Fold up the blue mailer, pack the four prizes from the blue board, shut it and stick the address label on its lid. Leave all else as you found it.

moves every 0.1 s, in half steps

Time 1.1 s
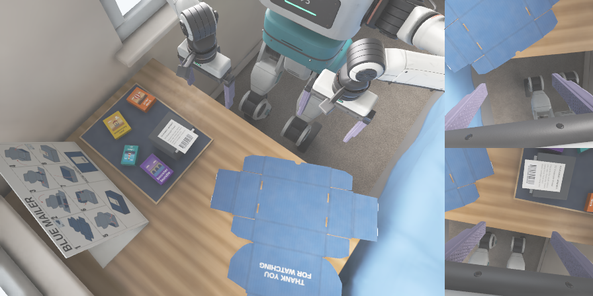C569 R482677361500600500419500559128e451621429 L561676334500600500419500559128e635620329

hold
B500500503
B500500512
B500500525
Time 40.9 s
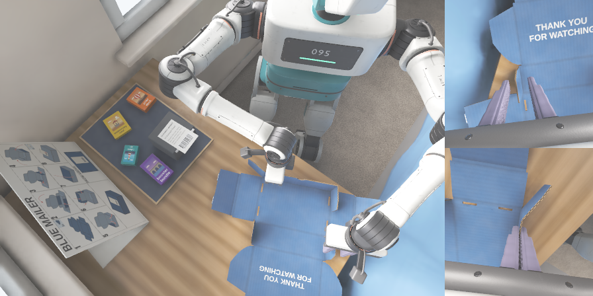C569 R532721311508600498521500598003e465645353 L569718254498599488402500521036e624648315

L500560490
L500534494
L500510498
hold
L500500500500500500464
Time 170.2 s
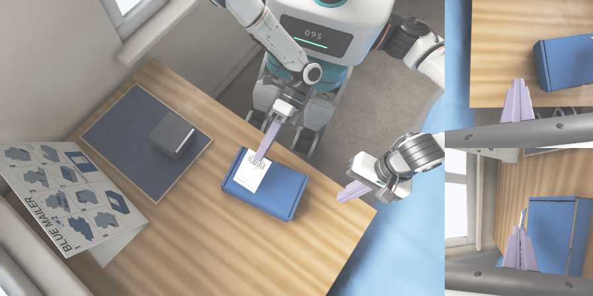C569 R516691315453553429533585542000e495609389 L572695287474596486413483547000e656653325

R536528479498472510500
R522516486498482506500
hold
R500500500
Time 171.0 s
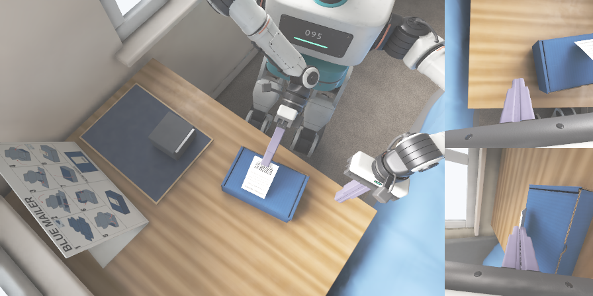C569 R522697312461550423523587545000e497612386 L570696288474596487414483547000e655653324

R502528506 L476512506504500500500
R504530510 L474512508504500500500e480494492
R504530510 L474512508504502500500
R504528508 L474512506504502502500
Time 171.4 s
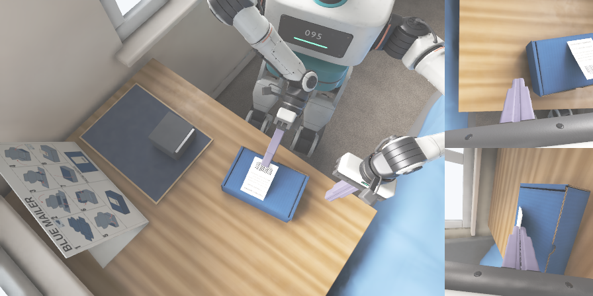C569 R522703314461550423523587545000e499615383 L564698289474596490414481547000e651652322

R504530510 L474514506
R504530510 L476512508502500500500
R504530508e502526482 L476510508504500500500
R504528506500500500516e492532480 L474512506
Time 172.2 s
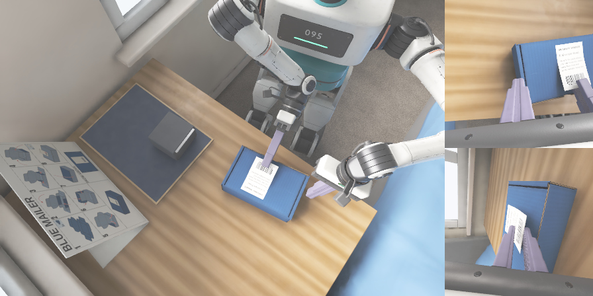C569 R524710316461550423523587545016e499622378 L553704292473596496414478547000e642654319

R506498512510500494500 L474512506
R512496524520500490500 L474512508502502500500
R514496528524500490500 L474512508504502500500
R512498526522500490500 L478510506
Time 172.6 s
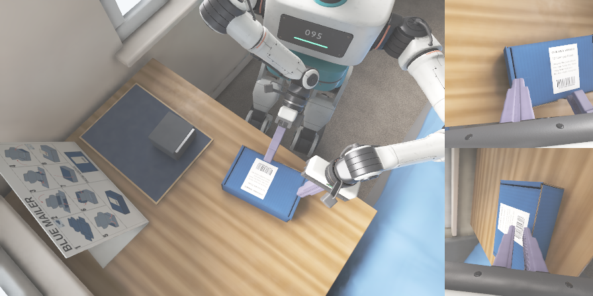C569 R526710321465563431528577557016e494619381 L547707294473596499415476547000e637655318

R508498516512500492500 L486506504
R504498506
hold
hold
L500500500
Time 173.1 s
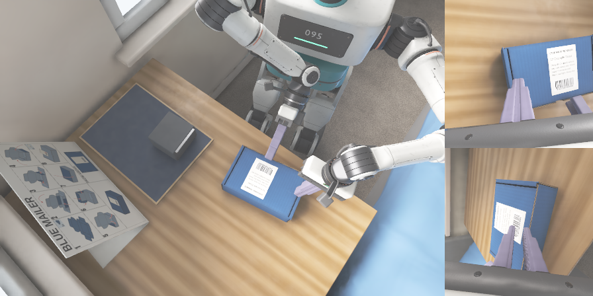C569 R527709323466566433530575559016e492618382 L546707294473596498415476547000e635655317

hold
R492490484 L500510500
R477472458 L502528498502504500500
R465470437502502500500 L502534498
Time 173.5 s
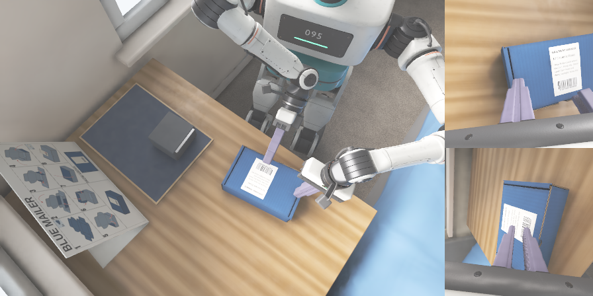C569 R524705316466566433530575559016e490618383 L546711294473596500416476548000e636657317

R459486423 L500524498500502500500
R457500417500502500500e488520492 L500514500
R457504417500502500500e494522488 L500512500
R465514431e496526486 L500516500
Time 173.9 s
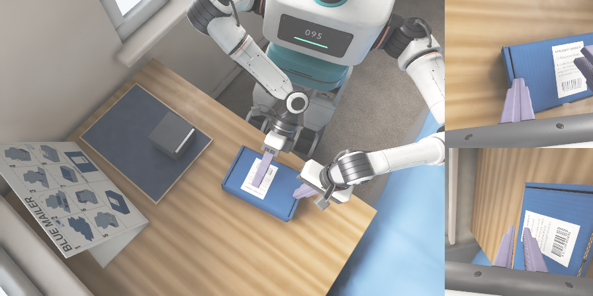C569 R514705298465567435532574559016e486622382 L546713294472596499416476549000e636659317

R473524452 L500520500
R486528472498500500500 L500524500
R494528486 L500530500
R506522504 L500532500
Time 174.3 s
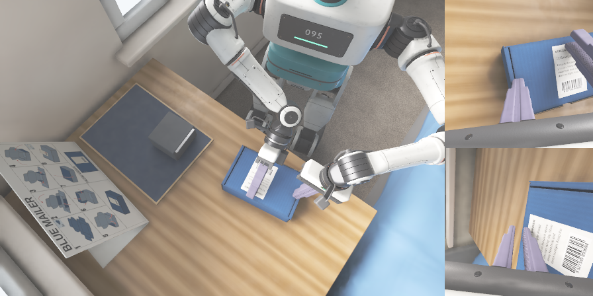C569 R512710293464566434531575559016e486627379 L546714294472596499416476549000e636659317

R516514526
R525510544
R529510550
R529512548
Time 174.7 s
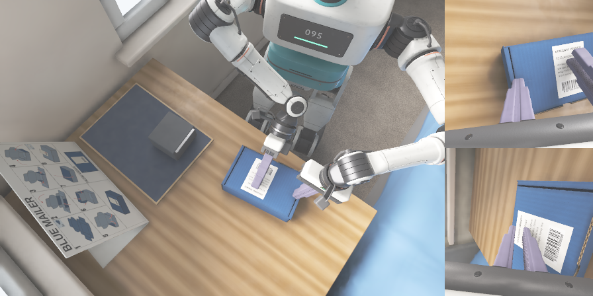C569 R516711302464565433531576557015e487625379 L546714294472596499416476549000e636659317

R529512548
R529512550
R529512550e514486502
R529512550
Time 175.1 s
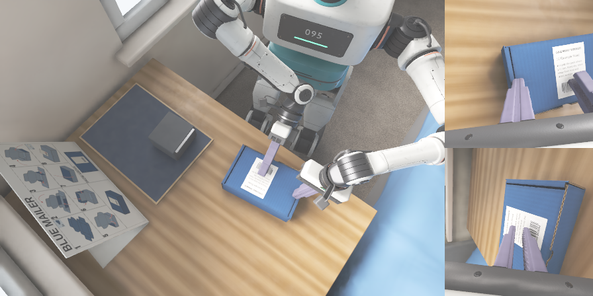C569 R522711311464565433531576558015e489623380 L546714294472596499416476549000e636659317

R529512551
R523512540
R512510522
hold
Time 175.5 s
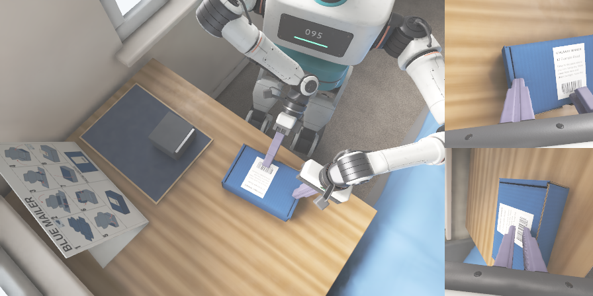C569 R525711317464565433531576557015e492622380 L546714294472596499416476549000e636659317

hold
hold
R502492504 L502504498
R500472504 L506478498
R488446500504500498500 L522448492496500500500
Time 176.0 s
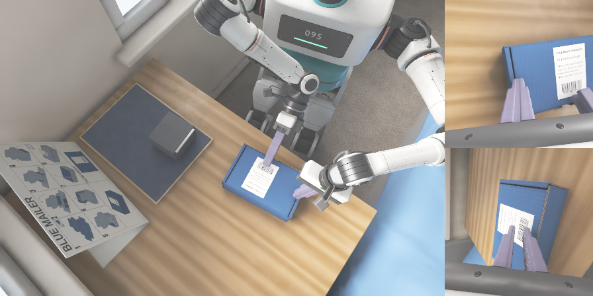C569 R525710318465567434531575559016e491620381 L546714294473596500416476549000e636658317

R476432502506500496540 L546432483492500500540
R460436501510500494540 L564442475490498500540
R448444499512500494540e443476553 L575456471490498500540
R444444499512500494540e447482553 L583464469488500498540
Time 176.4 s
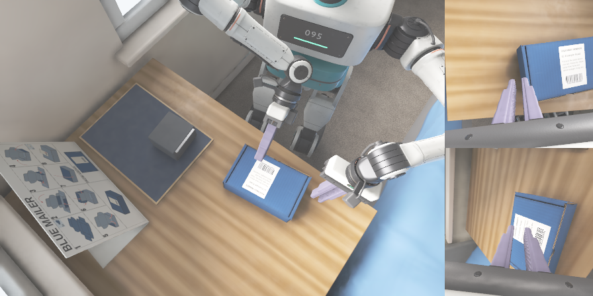C569 R516695318468572439534569564031e479614392 L560700289473596493416480549023e646654321

R450448499512500494529e453490547 L579466471488500498537
R468470499 L548480481
R490492500
R498500500500500500500
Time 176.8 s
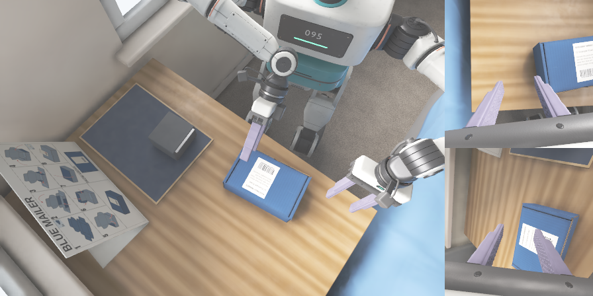C569 R509687318470577443536564567060e472612398 L571695285473595488415483551060e654653324

hold
R500502500 L500500500
hold
hold
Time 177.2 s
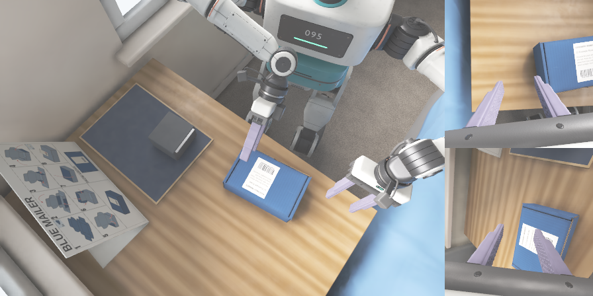C569 R509687318470577443536564567060e472612398 L571695285473596488415483550060e654653324

R500502500
hold
R500502498
hold
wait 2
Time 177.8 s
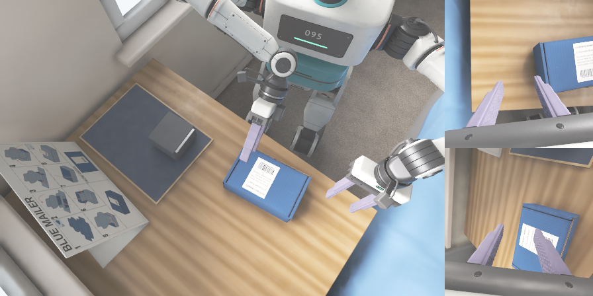C569 R509688317470576443536564567060e472613398 L571695285473596488415483550060e654653324

hold
hold
hold
hold
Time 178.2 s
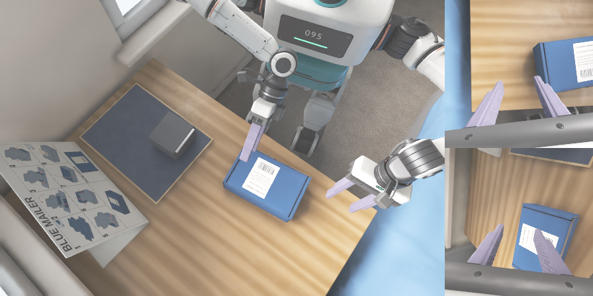C569 R509688317470577443536564567060e472613398 L571695285473596488415483550060e654653324

hold
hold
hold
hold
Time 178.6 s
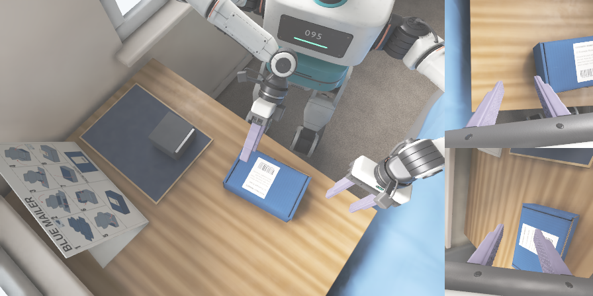C569 R509688317470577443536564567060e472613398 L571695285473596488415483550060e654653324

done
